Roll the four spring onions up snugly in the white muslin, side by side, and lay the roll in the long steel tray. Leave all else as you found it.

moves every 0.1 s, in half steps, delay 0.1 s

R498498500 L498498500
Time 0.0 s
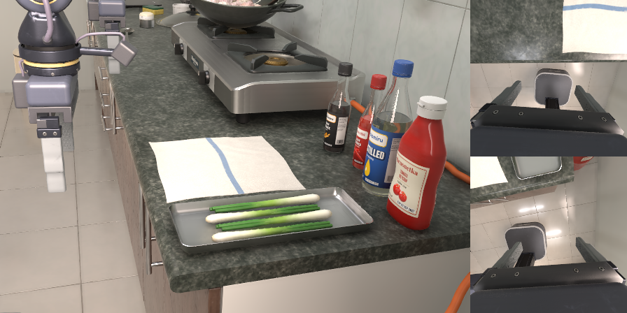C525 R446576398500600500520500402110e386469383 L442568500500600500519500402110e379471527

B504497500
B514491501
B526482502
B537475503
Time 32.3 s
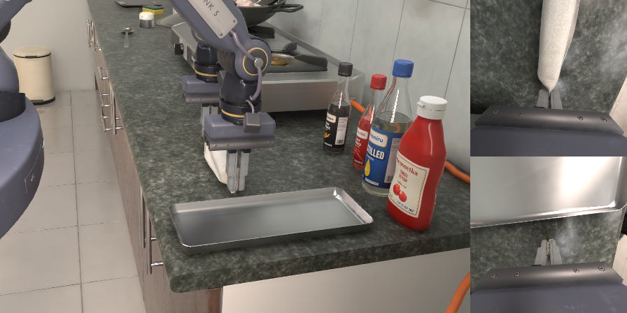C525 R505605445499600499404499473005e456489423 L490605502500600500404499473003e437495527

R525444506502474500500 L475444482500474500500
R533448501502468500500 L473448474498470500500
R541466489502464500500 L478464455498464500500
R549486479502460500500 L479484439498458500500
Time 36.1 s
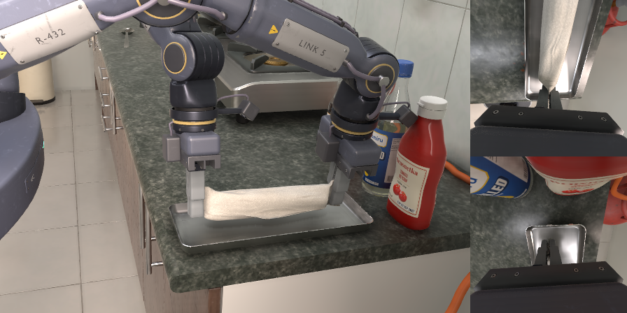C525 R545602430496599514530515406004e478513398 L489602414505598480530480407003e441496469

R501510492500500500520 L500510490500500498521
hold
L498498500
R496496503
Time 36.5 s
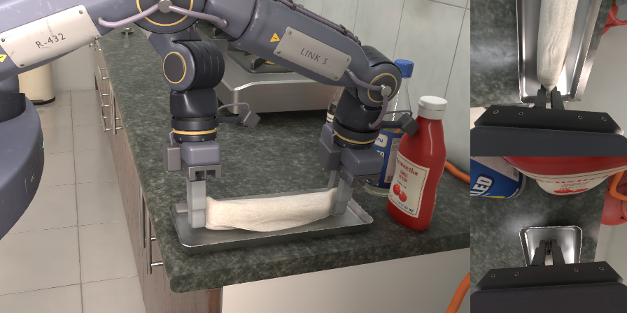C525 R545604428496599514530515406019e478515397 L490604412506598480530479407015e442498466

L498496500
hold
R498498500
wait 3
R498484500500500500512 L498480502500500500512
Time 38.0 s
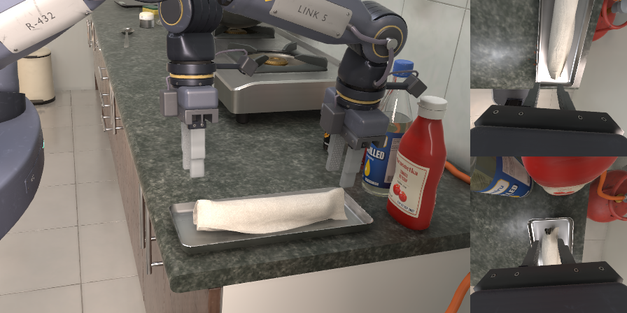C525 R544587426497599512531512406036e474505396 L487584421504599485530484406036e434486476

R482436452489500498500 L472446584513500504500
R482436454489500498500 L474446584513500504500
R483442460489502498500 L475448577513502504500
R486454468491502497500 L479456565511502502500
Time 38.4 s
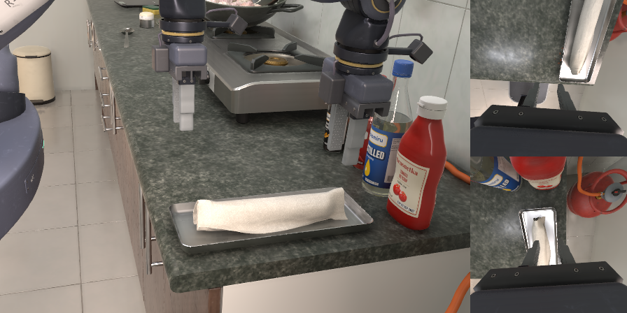C525 R541573415499600505530505405036e467496392 L481573439501600494530494405036e426477485

R490468477494500499500 L485470545508500501500
R494482489 L492484524504500501500
hold
R498498500
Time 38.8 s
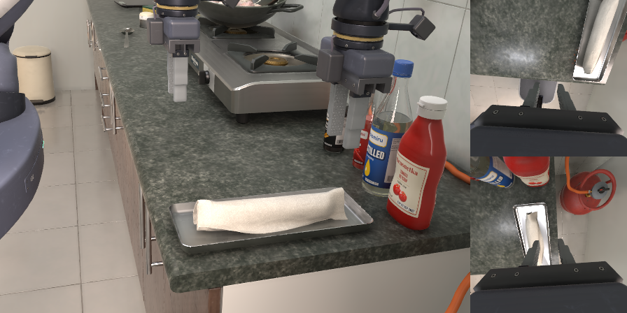C525 R539566410500600500529500404036e464492391 L478566449500600500529500404036e420473490

L498500500
hold
hold
hold
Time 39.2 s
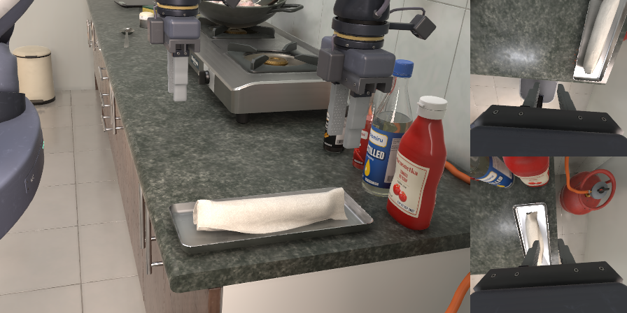C525 R539566410500600500529500404036e464492391 L478566449500600500529500404036e420473490

hold
hold
hold
hold
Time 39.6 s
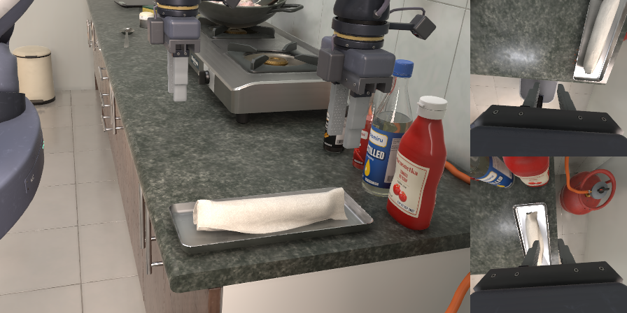C525 R539566410500600500529500404036e464492391 L478566449500600500529500404036e420473490

done
